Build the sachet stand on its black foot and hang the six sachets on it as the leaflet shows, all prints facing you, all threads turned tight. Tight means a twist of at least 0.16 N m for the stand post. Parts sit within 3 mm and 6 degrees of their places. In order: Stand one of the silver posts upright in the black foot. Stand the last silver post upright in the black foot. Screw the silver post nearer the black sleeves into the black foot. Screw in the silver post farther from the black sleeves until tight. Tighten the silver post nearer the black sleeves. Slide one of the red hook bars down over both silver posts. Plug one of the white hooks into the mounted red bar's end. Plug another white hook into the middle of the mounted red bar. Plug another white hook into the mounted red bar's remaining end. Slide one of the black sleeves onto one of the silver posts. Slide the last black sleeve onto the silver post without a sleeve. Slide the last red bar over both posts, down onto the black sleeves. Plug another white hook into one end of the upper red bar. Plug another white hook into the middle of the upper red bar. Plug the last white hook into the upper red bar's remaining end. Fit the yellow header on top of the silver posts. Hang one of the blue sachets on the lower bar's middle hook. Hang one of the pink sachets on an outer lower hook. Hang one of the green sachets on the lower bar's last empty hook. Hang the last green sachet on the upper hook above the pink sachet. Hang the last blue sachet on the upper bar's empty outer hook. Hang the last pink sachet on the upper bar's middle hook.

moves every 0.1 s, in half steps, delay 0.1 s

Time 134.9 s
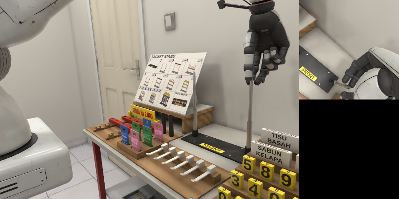C513 R580528416472591468564542564020t521546677i534587678m509587678r486557594l469555585e484447375

R490500502502412502500
R490498502502414502500
R490500500500410502500
R488498500500410502500
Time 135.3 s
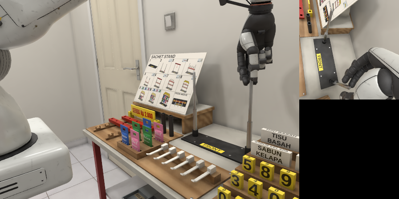C513 R580528416497590457510543590020t521546677i534587678m509587678r486557594l469555585e487452376

R488500498500408504500
R488498496500410504500
R490500494498418502500
R492498494498430502500
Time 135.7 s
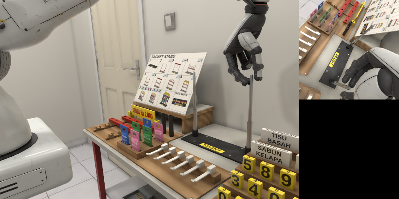C513 R580528416525590465450543575020t521546677i534587678m509587678r486557594l469555585e489456378

R492500496498454502500
R494502498498478504500
R496500498
hold
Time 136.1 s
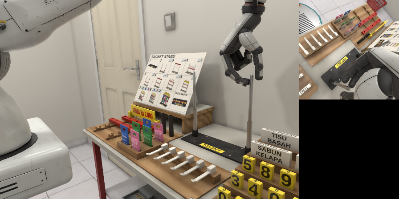C513 R580528416534590473430543557020t521546677i534587678m509587678r486557594l469555585e489457379

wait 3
R498498498
hold
hold
Rt500505500i500495500m500495500
hold
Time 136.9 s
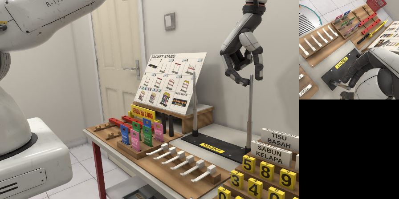C513 R580528416533590473430543557020t521546677i534587678m509587678r486557594l469555585e490459379

Rt500505500i500495500m500495500
R498498498t500504500i500495500m500495500
Rt500504500i500495500m500495500
Rt500502500i500494500m500495500
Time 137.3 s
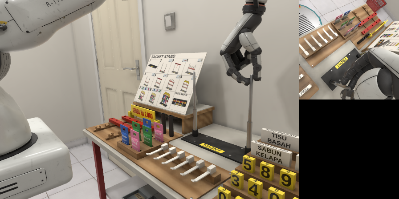C513 R580528416533590472430543557007t521552677i534580678m509580678r486557594l469555585e490459379

Ri500499500m500499500
Rt501512496i499496498m500495497r500500498l501501498
Rt502524491i497491496m499490494r500500496l501501496
Rt504532487i497487494m499485492r500500496
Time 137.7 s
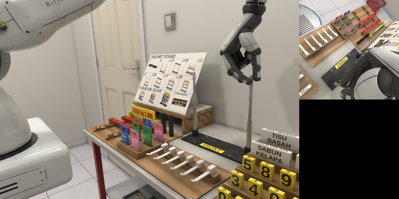C513 R580528416533590473430543557002t521553677i534575678m509578678r486557593l470555584e490459379

R498498500500510498500r500500496l501501496
R496498502500532500500r500500496l501501497
R496498504500558500500r500500496l501501497
R496498508500578500500t503525489i498493497m499492496r500501496l500501497
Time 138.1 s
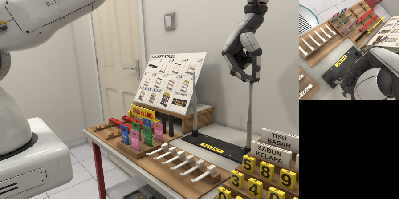C513 R581528415530590469437543564000t522561674i533569675m509571674r486557588l470557579e490459379

R498498508502588500500
R500498508502592498500r499501496l500501497
R502498508502592498500i497492497r499501496l500501497
R504498508502592498500l500501497
